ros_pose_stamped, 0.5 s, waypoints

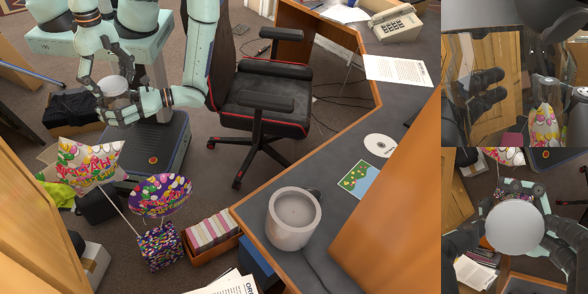R 481 263 288, 0 1 -100, -89 45 1, 73, tips 0 -49 176, 15 47 178, -15 46 178. L 501 217 204, 43 -90 0, -90 -43 0, 29, tips 0 29 174, 15 -23 175, -15 -22 175. Camera 1096 691 780, -65 -12 -75, -18 98 -1
right_pose: {position: {x: 0.4810, y: 0.2631, z: 0.2877}, orientation: {x: -0.525, y: 0.851, z: 0.007, w: 0.003}}
right_gripper: {position: 0.0730}
right_thumb: {thumb_x: 0.0000, thumb_y: -0.0492, thumb_z: 0.1760}
right_index: {index_x: 0.0152, index_y: 0.0469, index_z: 0.1779}
right_middle: {middle_x: -0.0152, middle_y: 0.0456, middle_z: 0.1781}
left_pose: {position: {x: 0.5006, y: 0.2175, z: 0.2041}, orientation: {x: 0.595, y: -0.378, z: 0.599, w: 0.379}}
left_gripper: {position: 0.0289}
left_thumb: {thumb_x: 0.0000, thumb_y: 0.0292, thumb_z: 0.1741}
left_index: {index_x: 0.0152, index_y: -0.0226, index_z: 0.1753}
left_middle: {middle_x: -0.0152, middle_y: -0.0219, middle_z: 0.1752}

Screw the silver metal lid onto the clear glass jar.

right_pose: {position: {x: 0.4807, y: 0.2616, z: 0.2862}, orientation: {x: -0.525, y: 0.851, z: 0.001, w: 0.001}}
right_gripper: {position: 0.0581}
right_thumb: {thumb_x: 0.0000, thumb_y: -0.0149, thumb_z: 0.1681}
right_index: {index_x: 0.0152, index_y: 0.0201, index_z: 0.1728}
right_middle: {middle_x: -0.0152, middle_y: 0.0178, middle_z: 0.1721}
left_pose: {position: {x: 0.5008, y: 0.2171, z: 0.2047}, orientation: {x: 0.598, y: -0.380, z: 0.596, w: 0.378}}
left_gripper: {position: 0.0134}
left_thumb: {thumb_x: 0.0000, thumb_y: 0.0014, thumb_z: 0.1626}
left_index: {index_x: 0.0152, index_y: -0.0092, index_z: 0.1720}
left_middle: {middle_x: -0.0152, middle_y: -0.0068, middle_z: 0.1710}
